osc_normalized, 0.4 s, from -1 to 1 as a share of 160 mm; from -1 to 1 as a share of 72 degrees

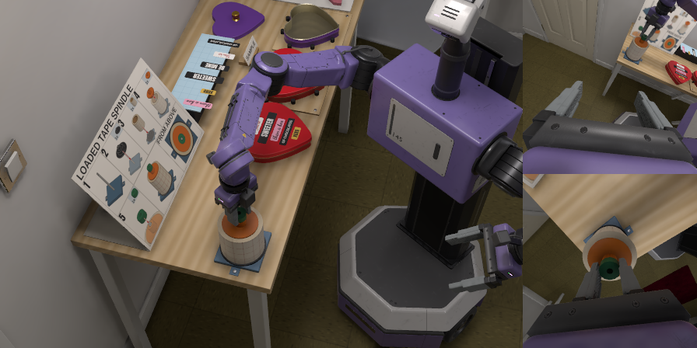R 601 -148 161, 0 0 -100, -99 -11 0, 34. L 421 323 307, 51 -61 -61, -72 -69 10, 94. Base. Camera 1134 616 1524, -38 -48 -79, -74 67 -4

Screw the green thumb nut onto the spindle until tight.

[0.002, 0.001, -0.001, -0.001, 0.000, -0.657, 0.99, 0.000, 0.000, 0.000, 0.000, 0.000, 0.000, -1.00, 0.000, 0.000, 0.000]
